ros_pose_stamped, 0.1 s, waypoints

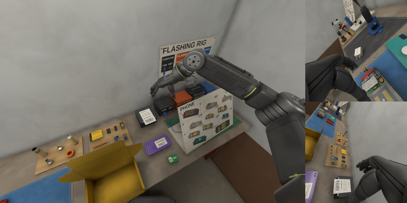R 508 -56 1095, 0 0 -100, 17 99 0, 81, tips 13 -10 103, 18 89 104, 3 90 105, -11 90 102, -24 88 86. L -48 740 850, 0 0 -100, 39 -92 0, 75, tips 13 6 104, 20 -81 105, 5 -83 105, -8 -34 55, -18 -33 50. Base. Camera 132 1 1457, 69 -1 -72, -2 -100 0
right_pose: {position: {x: 0.5081, y: -0.0558, z: 1.0955}, orientation: {x: 0.085, y: 0.996, z: -0.001, w: 0.001}}
right_gripper: {position: 0.0806}
right_thumb: {thumb_x: 0.0125, thumb_y: -0.0104, thumb_z: 0.1033}
right_index: {index_x: 0.0177, index_y: 0.0891, index_z: 0.1042}
right_middle: {middle_x: 0.0033, middle_y: 0.0897, middle_z: 0.1053}
right_ring: {ring_x: -0.0105, ring_y: 0.0900, ring_z: 0.1022}
right_little: {little_x: -0.0236, little_y: 0.0879, little_z: 0.0857}
left_pose: {position: {x: -0.0480, y: 0.7404, z: 0.8505}, orientation: {x: 0.979, y: 0.202, z: -0.001, w: 0.002}}
left_gripper: {position: 0.0751}
left_thumb: {thumb_x: 0.0125, thumb_y: 0.0057, thumb_z: 0.1040}
left_index: {index_x: 0.0197, index_y: -0.0806, index_z: 0.1054}
left_middle: {middle_x: 0.0054, middle_y: -0.0833, middle_z: 0.1050}
left_ring: {ring_x: -0.0080, ring_y: -0.0339, ring_z: 0.0554}
left_little: {little_x: -0.0177, little_y: -0.0325, little_z: 0.0501}
base: {forward: 0.0000, left: 0.0000, turn_left: 0.000}

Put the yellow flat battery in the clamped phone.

right_pose: {position: {x: 0.5082, y: -0.0555, z: 1.0955}, orientation: {x: 0.090, y: 0.996, z: 0.002, w: -0.003}}
right_thumb: {thumb_x: 0.0125, thumb_y: -0.0103, thumb_z: 0.1033}
right_index: {index_x: 0.0178, index_y: 0.0890, index_z: 0.1043}
right_middle: {middle_x: 0.0033, middle_y: 0.0896, middle_z: 0.1053}
right_ring: {ring_x: -0.0106, ring_y: 0.0899, ring_z: 0.1022}
right_little: {little_x: -0.0237, little_y: 0.0878, little_z: 0.0858}
left_pose: {position: {x: -0.0137, y: 0.7167, z: 0.8837}, orientation: {x: 0.994, y: 0.111, z: -0.001, w: 0.002}}
left_gripper: {position: 0.0714}
left_thumb: {thumb_x: 0.0125, thumb_y: 0.0067, thumb_z: 0.1040}
left_index: {index_x: 0.0196, index_y: -0.0796, index_z: 0.1054}
left_middle: {middle_x: 0.0054, middle_y: -0.0813, middle_z: 0.1050}
left_ring: {ring_x: -0.0080, ring_y: -0.0341, ring_z: 0.0546}
left_little: {little_x: -0.0177, little_y: -0.0335, little_z: 0.0501}
base: {forward: 0.0006, left: 0.0007, turn_left: -0.001}
